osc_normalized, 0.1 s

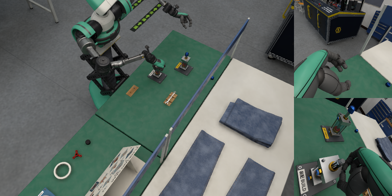R 523 42 126, -1 0 -100, 72 69 -1, 0, tips 17 35 106, 19 55 107, 7 44 65, -10 41 58, -21 40 53. L 525 454 270, 70 -26 -67, -34 -94 1, 30, tips 15 -24 124, 24 -69 125, 6 -70 125, -10 -40 66, -21 -40 59. Base. Camera 1118 -1020 1574, -30 46 -84, 82 57 2

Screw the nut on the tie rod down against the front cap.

[0.001, -0.002, 0.002, 0.002, 0.000, -0.247, 1.00, 0.000, 0.000, 0.000, 0.000, 0.000, 0.000, 0.000, 0.006, -0.006, 0.000, 0.000, 0.000, 0.000, 0.000, 0.000, 0.000, 0.000, 0.000, 0.000, 0.000, 0.000, 0.37, 0.000, 0.000, 0.000, 0.000, 0.000, 0.000, 0.000, 0.000, 0.000, 0.000, 0.000, 0.000, 0.000, 0.000, 0.000, 0.000, 0.000, 0.000]
